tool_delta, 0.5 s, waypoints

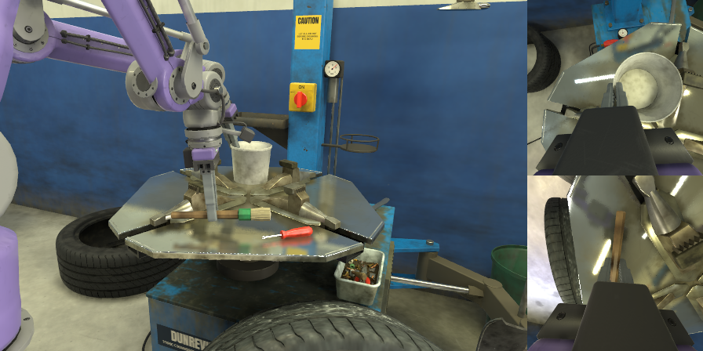R -96 281 684, 8 100 0, 0 0 100, 14. L -82 225 1074, 26 86 43, 90 -5 -43, 3. Camera 519, 1 28 96, 100 -2 0

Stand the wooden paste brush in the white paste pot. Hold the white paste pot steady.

R498500478500500500486 L500499501501500501497
